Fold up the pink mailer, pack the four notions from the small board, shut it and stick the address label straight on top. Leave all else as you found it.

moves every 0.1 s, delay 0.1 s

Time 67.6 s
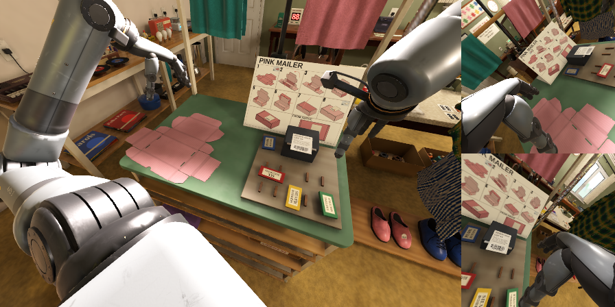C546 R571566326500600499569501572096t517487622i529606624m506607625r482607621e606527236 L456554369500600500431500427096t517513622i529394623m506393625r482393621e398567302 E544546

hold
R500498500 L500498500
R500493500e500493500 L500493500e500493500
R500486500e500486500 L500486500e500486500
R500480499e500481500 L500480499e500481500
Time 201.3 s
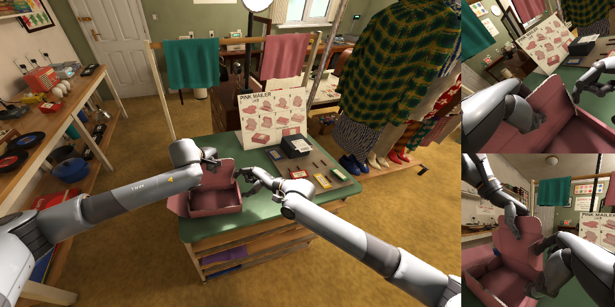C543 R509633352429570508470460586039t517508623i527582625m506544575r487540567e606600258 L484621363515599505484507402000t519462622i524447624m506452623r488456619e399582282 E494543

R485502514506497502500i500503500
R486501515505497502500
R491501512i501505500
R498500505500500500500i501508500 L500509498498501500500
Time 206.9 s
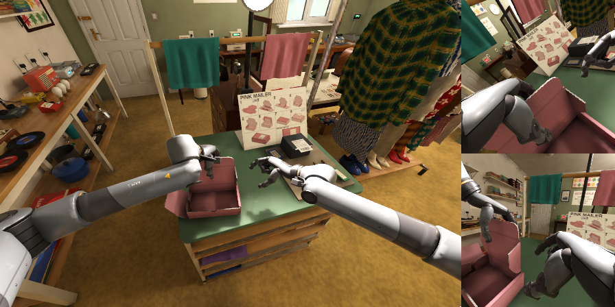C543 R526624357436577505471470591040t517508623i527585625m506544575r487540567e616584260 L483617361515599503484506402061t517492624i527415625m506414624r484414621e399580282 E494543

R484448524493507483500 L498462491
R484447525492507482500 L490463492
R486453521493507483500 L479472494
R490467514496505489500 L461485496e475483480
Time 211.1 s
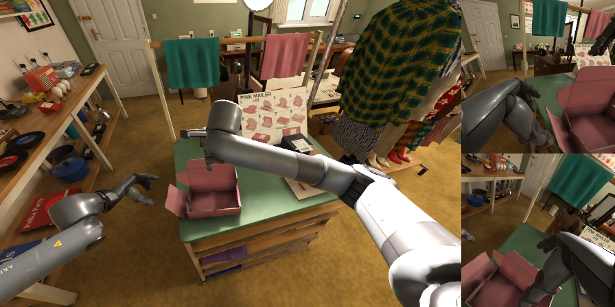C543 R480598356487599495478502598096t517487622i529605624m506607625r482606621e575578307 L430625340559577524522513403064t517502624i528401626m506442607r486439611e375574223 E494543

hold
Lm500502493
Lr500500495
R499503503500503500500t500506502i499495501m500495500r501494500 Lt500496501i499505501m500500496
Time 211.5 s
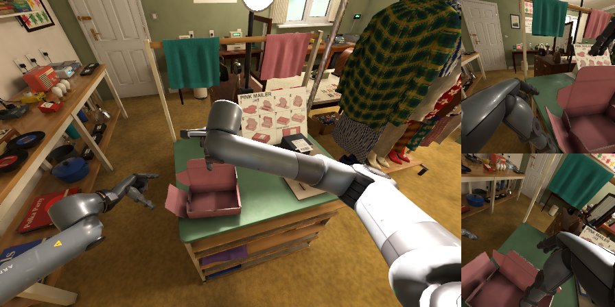C543 R480598356487599495478502598096t517487622i529605624m506607625r482606621e575578307 L430625340559577524522513403071t517513622i529395624m506456579r487460570e375575223 E494543

R497508509500510500500e492499503 Lt500490502i499510501
R497509511500512500500t500506501m500495500r500495500 Lt500489502i499511501
R498506507t500504500i500499499m500495500r501494500 Lt500488501i499512500
R499503503t500505500i500502498m500495500r501494500 Lt500489500i499511500
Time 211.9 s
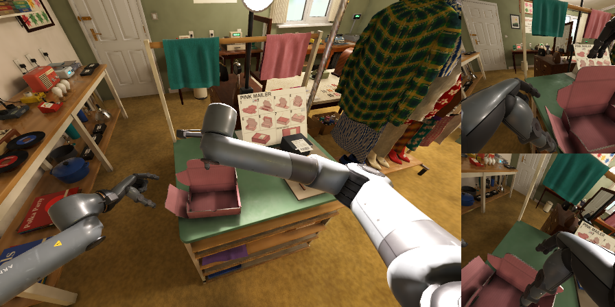C543 R480600359486599497489502599090t517493624i528596626m506602625r483601621e573578308 L430625340559577524522513403058t517505624i528405625m506456575r487460567e375575223 E494543

Rt500505500i500502498m500495500r501494500 L501499500t500491500i500504500
Rt500505500m500495500r501494500 L501501499t500497500i500503500
Rt500505500m500495500r501494500 L500505498500501500500i500502500
Rt500505500i500499499m500495500r501494500 L499508497500502499500t500492500i499511500m500500498r500499498
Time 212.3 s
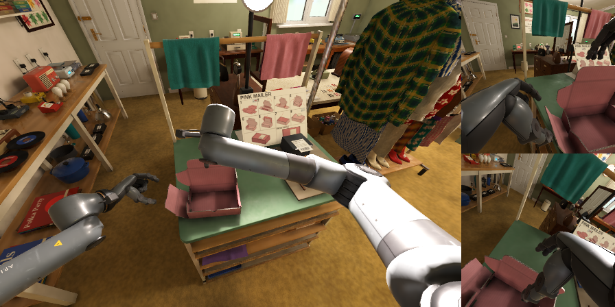C543 R479601360486599497490502599080t517499624i528596626m506596624r483594621e572578308 L430625340559577524522513403042t517494624i527413625m506456575r487460567e375575223 E494543

Rt500505500i500496500m500495500r500495500 L499509497500502499500t500498500i500501500m500500501r500499500
R500505500t500505500i500495500m500495500r500495500 L500509496501502499500t500491499i499509499m500500499r500500499
R500516500t500505500i500495500m500495500r500495500 L500509496501502499500t500502500i501495500m500500501r500500501
R500525500t499504500i500496500m500495500r500495500 L499509496500502499500
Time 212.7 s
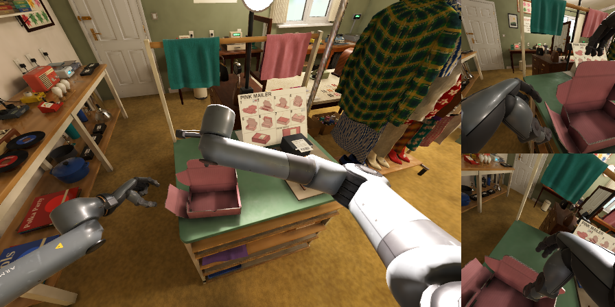C543 R479602360486599497490502599070t517505624i528593625m506590624r484587621e572578308 L430629338561576522519513403035t517490624i527419625m506456575r487459566e375575222 E494543

R500527501t499504500i500495500m500495500r500495500 L499509497500502499500t500505500r500500501
R500527502t500504500i500495500m500495500r500495500 L500510497500502499500
R500527501t500504500i500495500m500495500r500495500 L500509497501503500500
R500524500t500504500i500495500m500495500r500495500 L500509496501503500500
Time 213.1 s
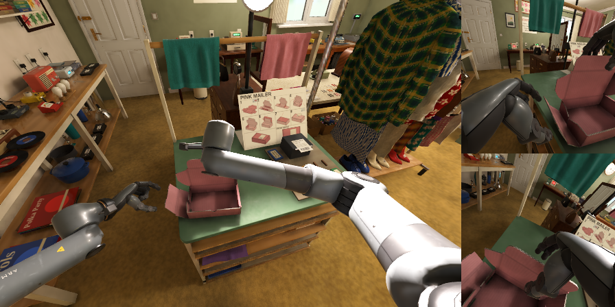C543 R479613361486599497490502599059t517510624i527587625m506584624r484581621e573583306 L430634337563575521517513402040t517492624i527415625m506456575r487460567e375574223 E494543

R500516501t500504500i500495500m500495500r500495500 L499509496500502499500
R500508500t500504500i500495500m500495500r500495500 L499509496500502499500
R500503500t500504500i500495500m500495500r500495500 L499509497500502499500
Rt500504500i500495500m500495500r500495500 L500509496500502499500
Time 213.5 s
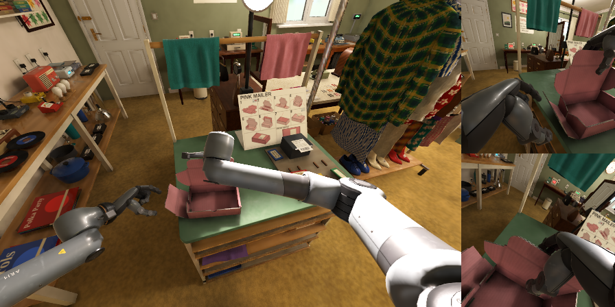C543 R479620361486599497490502599049t517514624i527581625m506578625r485575621e573586304 L430637335564574519513514402040t517492624i527415625m506456575r487460567e374573224 E494543

R500500500t500504500i500495500m500495500r500495500 L500508496501502499500
Rt500504500i500495500m500495500r500495500 L499507497
Rt500504500i500495500m500495500r500495500 L500504498500501500500
Rt500504500i500495500m500495500r500495500
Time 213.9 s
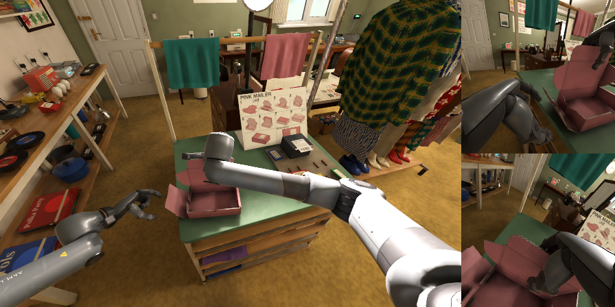C543 R479621361486599497490502599038t517519624i526575625m506572625r485568621e573586304 L429641334565573518511514402040t517492624i527415625m506456575r487460567e374573225 E494543

Rt500504500i500495500m500495500r500495500
Rt500505500i500495500m500495500r500495500
Rt500505500i500495500m500495500r500495500
Rt500505500i499495500m500495500r500495500 L500500500
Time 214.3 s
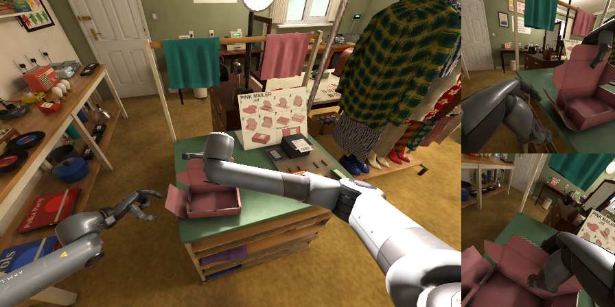C543 R479621361486599497490502599027t517523624i526569625m506566625r486562621e573586304 L430641334566574517510514401040t517492624i527415625m506456575r487460567e374572225 E494543

Rt500505500i499495500m500495500r500495500
Rt500505500i499495500m500495500r500495500
Rt500505500i499494500m500495500r500495500
Rt500505500i499494500m500495500r500495500
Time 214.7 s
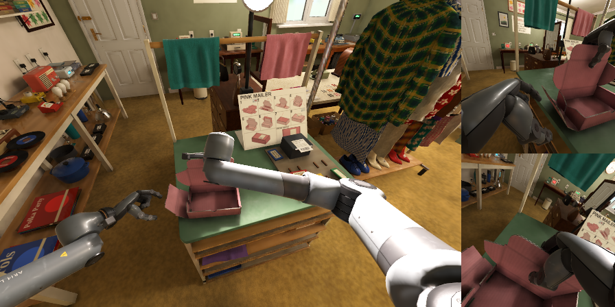C543 R479621361486599497490502599015t517529624i525563625m506560625r487557621e573586304 L430641334566574517510514401040t517492624i527415625m506456575r487460567e374572225 E494543

Rt500505500i499494500m500495500
Rt500505500i499494500m500495500
Rt500505500i499494500m500496500
Rt500502499i500498499m500499499r500498500
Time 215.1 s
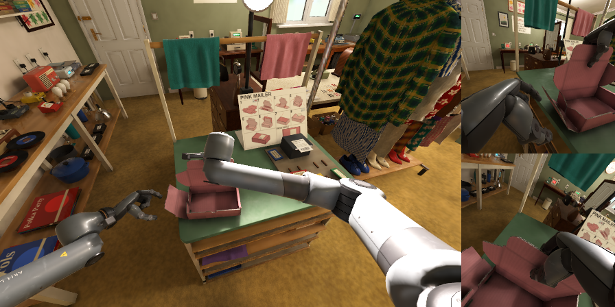C543 R479621361486599497490502599003t517535624i524556625m506554625r487552621e573586304 L430641334565574517510514401040t517492624i527415625m506456575r487460567e374572225 E494543

Rt501514495i499493497m500497498r500498499
Rt503526488i499487493m500493495r500496498
Rt505534483i499482491m500490495r500495497
Rt505532484
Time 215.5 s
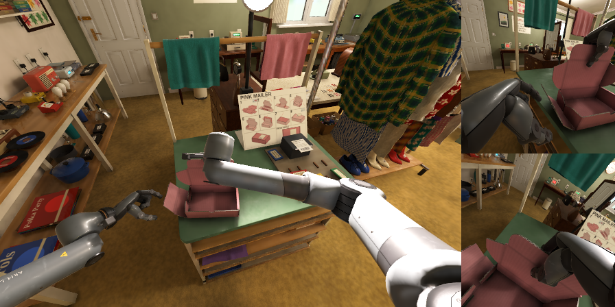C543 R479621361486599497490502599000t517538623i524553624m506552624r487551621e573586304 L430641334565574517510514401040t517492624i527415625m506456575r487460567e374572225 E494543

Ri498481490
Rr500497499
hold
R500502500
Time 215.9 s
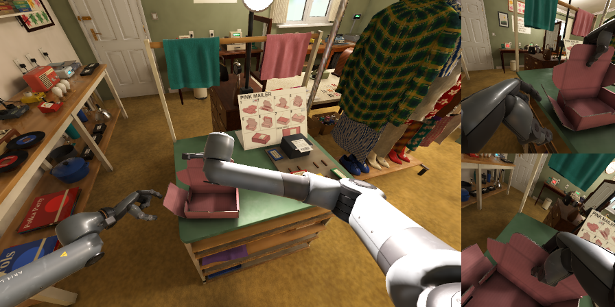C543 R479621361486599497490502599000t517539623i524553624m506552624r487550620e573586304 L430641334566574517510514401040t517492624i527415625m506456575r487460567e374572225 E494543

R500505500
R500507500
R500509499
hold
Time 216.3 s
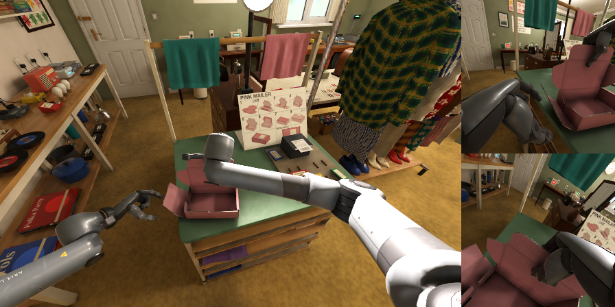C543 R479621361486599498490501599000t517539623i524553624m506552624r487550620e572586304 L430641334565574517510514402040t517492624i527415625m506456575r487460567e374572226 E494543

R500510500
hold
hold
L518512502495494499500
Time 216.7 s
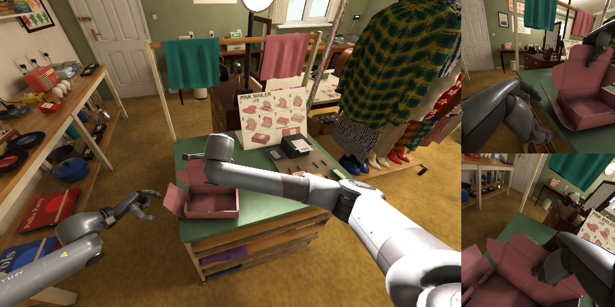C543 R479621362486599498490501599000t517539623i524553624m506552624r487550620e572587304 L429641334565574517510514402040t517492624i527415625m506456575r487460567e374572226 E494543

L534522503492490498500
L534516502498493498500
L528504502508498499500
L525499502512501499500
